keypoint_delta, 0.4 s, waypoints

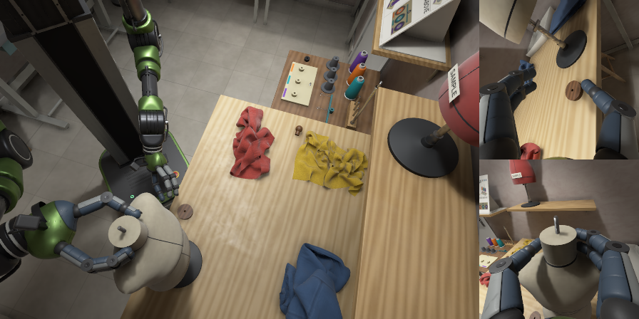R -171 449 86, 99 13 -3, -3 0 -100, 46, tips 0 -32 145, 12 30 146, -12 33 147. L -212 827 281, 36 35 -87, -57 82 9, 70, tips 0 44 145, 12 -43 147, -12 -43 146. Camera 926, 3 89 45, 100 -3 0

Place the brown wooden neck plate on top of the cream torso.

R500520501500500485501501515t500523494i500480494m500479495 L494495529479498494547581559t500500500i500500500m500500500
